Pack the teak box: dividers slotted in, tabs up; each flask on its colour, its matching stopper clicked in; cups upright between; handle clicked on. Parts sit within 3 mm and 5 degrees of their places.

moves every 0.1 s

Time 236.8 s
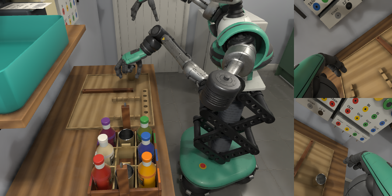C536 R495569509500600499401500516096t515488623i521606624m504606625r487607622l472604602e550550581 L478613445486599498599514509054t515488624i524418625m506419625r490460566l479461560e552586375

L499511554502515500500
L500512554502515500500
L500512554502514500500
L499512554502513500500
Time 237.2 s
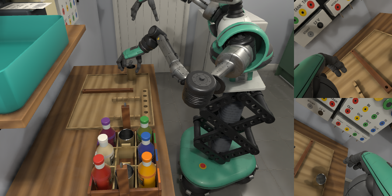C536 R495569509500600499401500516096t515488623i521606624m504606625r487607622l472604602e550550580 L477618471486599504598514485054t515488624i524418625m506419625r490460566l479461560e539592385

L499513554501513500500t500503500i499497500m500497500e476510531
L499513554501512501500e478509533
L499513554502511501500e480510535
L499514553502509500500t500503500i500497500m500496500e481510537
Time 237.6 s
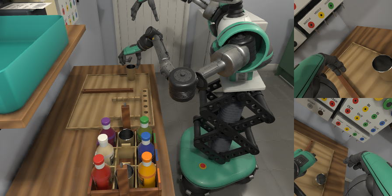C536 R495569509500600499401500516096t515488623i521606624m504606625r487607622l472604602e550550581 L476624495487599508594514468059t515490624i523416625m506416625r490460566l479461560e529597400

L498513551501507500500m500497500
L498512546501504500500
L499510540
L500508530
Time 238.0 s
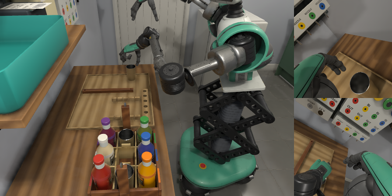C536 R495569509500600499401500516096t515488623i521606624m504606625r487607622l472604602e550550580 L475629512488599509592514464064t515492624i523414625m506413625r490460566l479461560e522600416

L500507521
L499504510
hold
L500499500
hold
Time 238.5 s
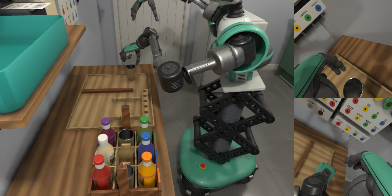C536 R495569509500600499401500516096t515488623i521606624m504606625r487607622l472604602e550550580 L474631518488599509592515464064t515492624i523414625m506413625r490460566l479461560e521601421

L501501500t500497500i500503500m500503500
L500507500500500501500i500502500m500501500
L500513499t501491500i500504500m500504500r500500499l500500499
L500517499t500499500i500501500m500500501r500500501l501500500e502504497
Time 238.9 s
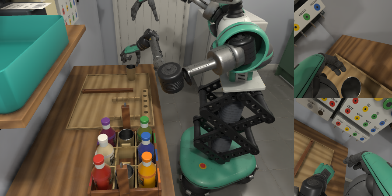C536 R495569509500600499401500516096t515488623i521606624m504606625r487607622l472604602e550550581 L474634518487599509592515464058t515489624i523416625m506415625r490460566l479461559e521603421

L500517500t500495500i500504500m500503500r500500499l500500499
L500514500t500499500i500502500r500500501l500500501
L500511500t500496500i500505500m500505500
L500506500t500501500i500501500m500505500
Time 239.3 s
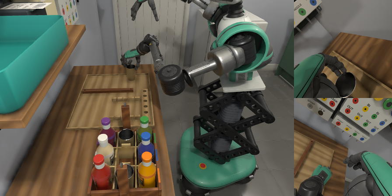C536 R495569509500600499401500516096t515488623i521606624m504606625r487607622l472604602e550550581 L474640518487599509592516464053t515486624i523419625m506418625r490460566l478461560e522605421

Lm500505500
Lt500499500i500501500m500501500
Lt501490499i500504500m500502499r500500498l501500498
Lt501483498i500507500m500505499r500500497l501500497
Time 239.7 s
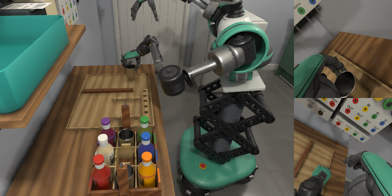C536 R495569509500600499401500516096t515488623i521606624m504606625r487607622l472604602e550550581 L474641518487599509592515464050t515485624i524420625m506421625r490460565l479461559e522605421

Lt501482497i499509499m500507498
Lm500508498r500500497l501500497
Lt501483497i499511499m500510498r500500497
L500497499l501500497
L500489497500501500500r500500497
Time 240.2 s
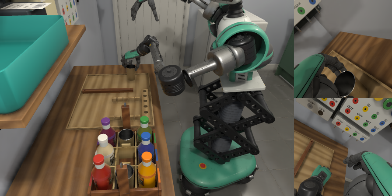C536 R495569509500600499401500516096t515488623i521606624m504606625r487607622l472604602e550550581 L474641518487599509592515464048t515484624i524420625m506421625r490460562l479461556e522605420

L500479493
L500472482500502500500t501482497i499509499m500508499r500500497l500500498
L501470471
L500470460500503500500e509485462
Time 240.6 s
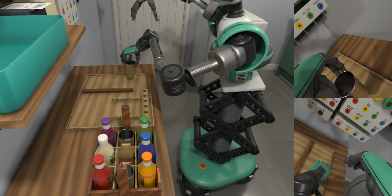C536 R495569509500600499401500516096t515488623i521606624m504606625r487607622l472604602e550550581 L474630511487599510591516462048t515484624i524421626m506422625r491460558l479461553e523601414

L500472454500504500500m500508498r499499498l500499499e514484457
L500475451500504500500e518485456
L500477451500504500500e522486457
L500478450500504500500r500498499l500499499
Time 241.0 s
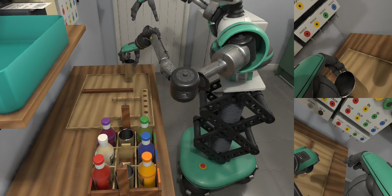C536 R495569509500600499401500516096t515488623i521606624m504606625r487607622l472604602e550550581 L475619490487599511589516457048t515484624i524421626m506422625r490460557l479460552e531594395

L500479449500504500500
L500481449500505499500
L500481449500505499500
L500481449500505500500
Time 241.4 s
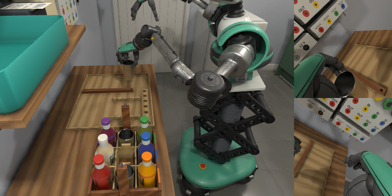C536 R495569509500600499401500516096t515488623i521606624m504606625r487607622l472604602e550550581 L475611468489599512586516451048t515484624i524421626m506422625r490458556l478459551e545589380

L499482449500505500500
L499481449499505499500
L500479450499504499500
L501476451500505500500
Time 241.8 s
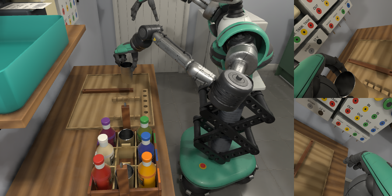C536 R495569509500600499401500516096t515488623i521606624m504606625r487607622l472604602e550550581 L476604449490599512582515445048t515484624i524421626m506422625r490458556l478459551e559583371

L501474452500505500500
L501474452500505500500
L501475452500505500500
L502477450499505499500
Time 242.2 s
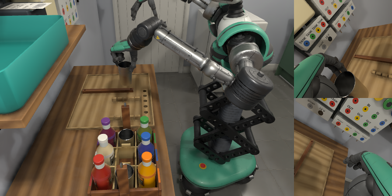C536 R495569509500600499401500516096t515488623i521606624m504606625r487607622l472604602e550550581 L477592425490599514578516439048t515484624i524421626m506422625r490458556l478459551e568579367

L502480449499505499500
L502484449500505500500
L502488448500504500500
L502495447499504500500
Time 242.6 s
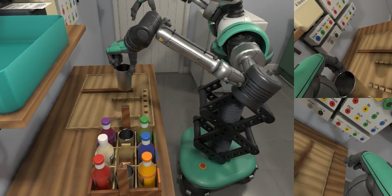C536 R495569509500600499401500516096t515488623i521606624m504606625r487607622l472604602e550550581 L478584403492599514573516434048t515484624i524421626m506422625r490458556l478459551e572577366

L502502447499504500500
L502510447500504499500
L502517449500504499500
L502525453499504500500
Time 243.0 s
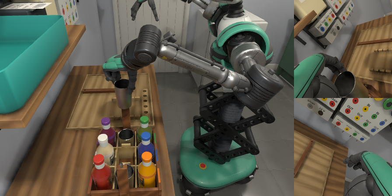C536 R495569509500600499401500516096t515488623i521606624m504606625r487607622l472604602e550550581 L480588380493599515569516429048t515484624i524421626m506422625r490458556l478459551e573577366

L501531457499503500500
L501537463499502500500
L501541470499502499500
L501540478
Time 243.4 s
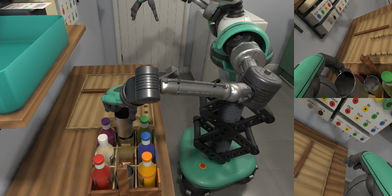C536 R495569509500600499401500516096t515488623i521606624m504606625r487607622l472604602e550550581 L481602365494599515566515427048t515484624i524421626m506422625r490458556l478459551e572578366

L500536487
L501529494
L501521498
L500511500
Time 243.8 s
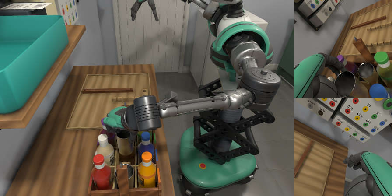C536 R495569509500600499401500516096t515488623i521606624m504606625r487607622l472604602e550550581 L481617360495599515566515426048t515484624i524421626m506422625r490458556l478459551e573579366

hold
hold
hold
L500501500499501500500
L499505499499503499500
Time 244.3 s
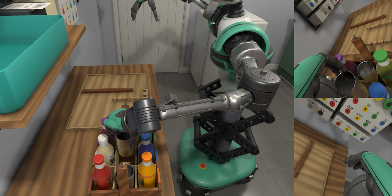C536 R495569509500600499401500516096t515488623i521606624m504606625r487607622l472604602e550550581 L481618360495599514565514426048t515484624i524421626m506422625r490458556l478459551e573579366

L499510499499502499500
L499514500
L500517500
L500521500
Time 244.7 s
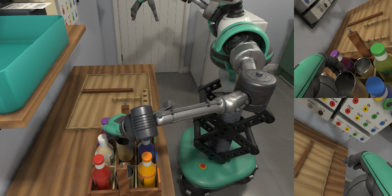C536 R495569509500600499401500516096t515488623i521606624m504606625r487607622l472604602e550550581 L480624360496599513564513424048t515484624i524421626m506422625r490458556l478459551e571580366

L500523500
L500524500
L500521500
L500517500
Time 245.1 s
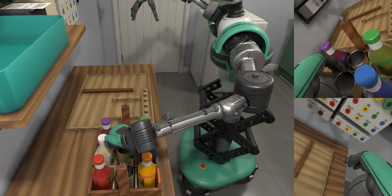C536 R495569509500600499401500516096t515488623i521606624m504606625r487607622l472604602e550550581 L480634360496599513564513424048t515484624i524421626m506422625r490458556l478459551e571581366

L501513500
L501509501t502486498i499507499m500506499l500499500
L500505501t500495500i500502500m500502500
L500501500t500501500i500499500m500499500l500501500
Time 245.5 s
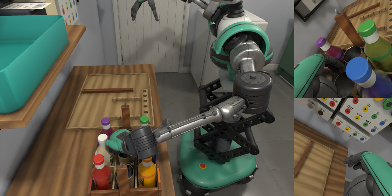C536 R495569509500600499401500516096t515488623i521606624m504606625r487607622l472604602e550550581 L481639360496599513564513424049t516485624i524421626m506422625r490458556l478458551e570582367

Lt499501500i500499500m500498500l500501500
Lt500501500i500498500m500498500
Lt500501500m500498500
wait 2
Lm500498500
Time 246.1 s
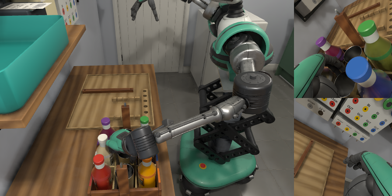C536 R495569509500600499401500516096t515488623i521606624m504606625r487607622l472604602e550550581 L481639360496599513564513424054t515487625i524418626m506419625r490458556l478459551e570582367

hold
Lm499498500
L500499500
L500490500
L501480500500500499500
L503471499500501497500m500501500
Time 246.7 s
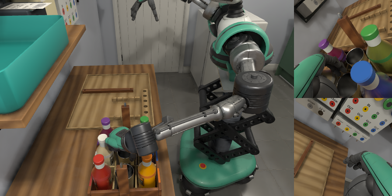C536 R495569509500600499401500516096t515488623i521606624m504606625r487607622l472604602e550550581 L481635360496599513564513424054t515487625i524418626m505418625r490458556l478459551e571581366

L504465498501502494500t500502500i500498500m501499500r500501502l501500501
L509463498501502490500r500500504l501501503
L515465498501502488500t500503500i500498500m501498500r500501503l501502504
L520471500501502489500t500504500i500497500m500497500r500501506l500501505
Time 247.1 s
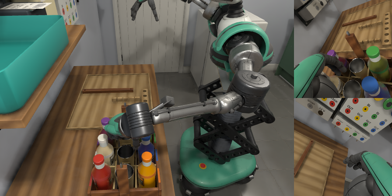C536 R495569509500600499401500516096t515488623i521606624m504606625r487607622l472604602e550550581 L484621359507599514563507423057t515489625i524417626m506417625r490458559l478460553e567582367

L522478502500502490500t500503500
L522489503500502492500r500501505l501500503
L521499504500502495500r500500502l501500502
L516507504501501497500r500500502
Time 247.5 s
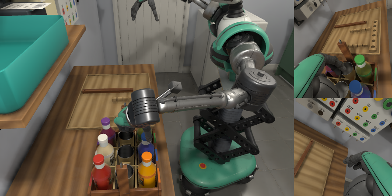C536 R495569509500600499401500516096t515488623i521606624m504606625r487607622l472604602e550550581 L494614360520597514561499421062t515492625i524414626m506415625r490460565l479461558e571579366

L511511503l500500502
L505508502
hold
hold
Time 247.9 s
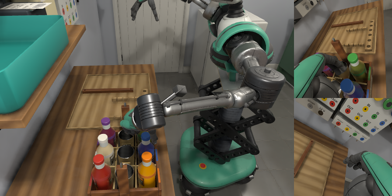C536 R495569509500600499401500516096t515488623i521606624m504606625r487607622l472604602e550550581 L497617361522596515561499421063t515492625i524414626m506415625r490460566l479461560e575577366

L500500500
L500501500t500499500i500502500m500501500
L500507500499500500500t500494500m500503500l500500499
L499514501t500499500i500501500m500501500l501500500
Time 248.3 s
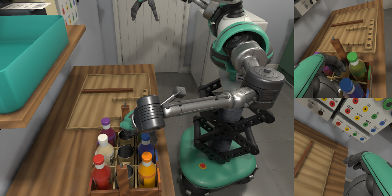C536 R495569509500600499401500516096t515488623i521606624m504606625r487607622l472604602e550550581 L497619361522597515561498421058t515489625i524416626m506416625r490460566l479461559e575577366

L499520501t500493500i499503500m500504500l500500499
L500525500t500502500i500500499m500499500l500500501
L500526500
L500524500t500499500i500502500m500503500
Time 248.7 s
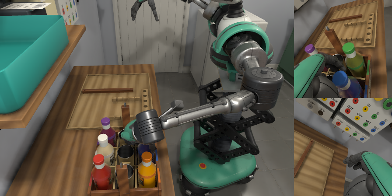C536 R495569509500600499401500516096t515488623i521606624m504606625r487607622l472604602e550550581 L497629362522596515561498421057t515489625i524417625m506416625r490460566l479461560e575578365

L500519500499500501500t500496500i500506501m500505500
L500514500
L500507500t500496500i500505500m500505500
Li500502500m500502500l500500499
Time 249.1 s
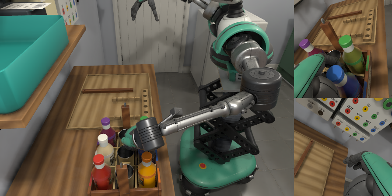C536 R495569509500600499401500516096t515488623i521606624m504606625r487607622l472604602e550550581 L497635362521597514561498421050t515487625i524421626m506421625r490460566l479461560e575579366

Lt500486498i499506499m500506499r500500498l500500498
Lt501476495i499510498m500509497r500500497l501500497
Lt502474494i499513498m500511497
Lt502473494i499515498m500513497r500500497l501499497
L500500500m500514497r500500497
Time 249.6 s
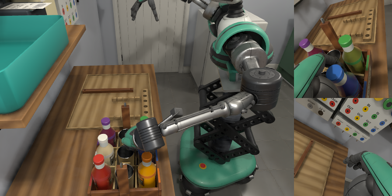C536 R495569509500600499401500516096t515488623i521606624m504606625r487607622l472604602e550550581 L497635361521597514561498421046t515483624i524422625m506422625r490460563l479461557e575579366

Ll501500498
Lr500500497l500500498
L500496500
L500493500m499512497r500500497l500500498
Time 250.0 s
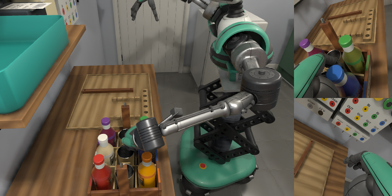C536 R495569509500600499401500516096t515488623i521606624m504606625r487607622l472604602e550550581 L497635361521597514561498421046t515484624i524423626m506423625r491460559l479460554e575579366

hold
L501496500i498514497r499499498l500499498
hold
hold
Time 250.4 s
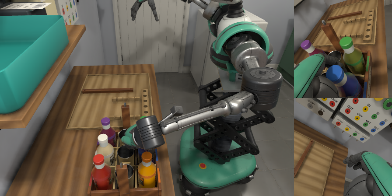C536 R495569509500600499401500516096t515488623i521606624m504606625r487607622l472604602e550550581 L497633361521597514561498421046t515484624i524423626m506423625r490459557l479460552e575578365

L499501500r500499499l500499499
L498503499
L499503499
L500503499t502480496i499510498m500509497r500499500
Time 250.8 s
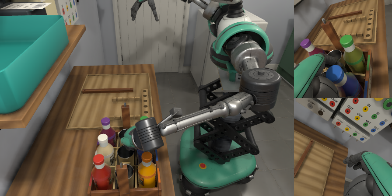C536 R495569509500600499401500516096t515488623i521606624m504606625r487607622l472604602e550550581 L496634361521597514561498421046t515484624i524423625m505423625r490458556l478459551e574579366

Lt501493499i500504499m500503499r499500500
Lt500501500i500499500m500499500r500501500
Lt500501500i500499500m500499500r500501500
Lt500501500i500498500m500498500
Lt500502500i500498500m500498500
Lt500505500i500495500m500494500r500500502l500501501
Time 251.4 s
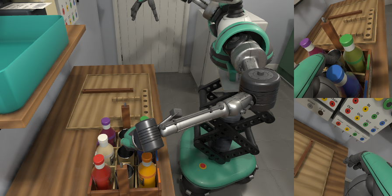C536 R495569509500600499401500516096t515488623i521606624m504606625r487607622l472604602e550550581 L496635361521597514561498421051t515487624i524420625m506421625r490459556l478459551e574579366

Lt500507500i500494500m500493500r500500504
Lt500505500m501495500r500499505l501502505
Lt500502500i500498500r500501506l501501504
hold
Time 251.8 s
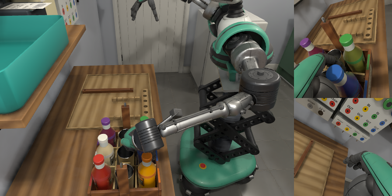C536 R495569509500600499401500516096t515488623i521606624m504606625r487607622l472604602e550550581 L497635361521597514561498421063t515493624i524414625m506414625r490459561l478460554e574579366

Lr500502503l500500502
Lr500500502
Lr500500502l500500502
hold
L500498501l500500502
L500488501
